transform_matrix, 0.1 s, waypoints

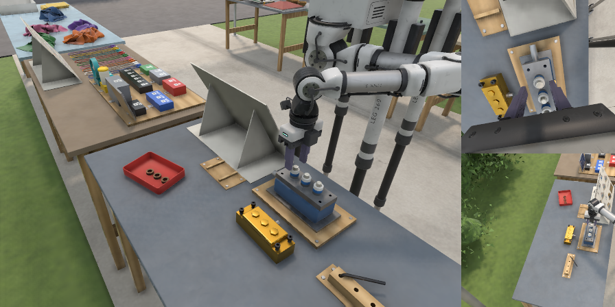R 502 162 139, 0 0 -100, -100 1 0, 45. Base. Camera 1037 599 639, -48 -66 -58, -81 58 0
matrix: -0.007 -1.000 0.002 0.502 -1.000 0.007 0.000 0.162 0.000 -0.002 -1.000 0.139; gripper: 0.045
base: 0.000 0.000 0.000

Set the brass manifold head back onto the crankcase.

matrix: 0.001 -1.000 -0.001 0.527 -1.000 -0.001 -0.004 0.171 0.004 0.001 -1.000 0.152; gripper: 0.075
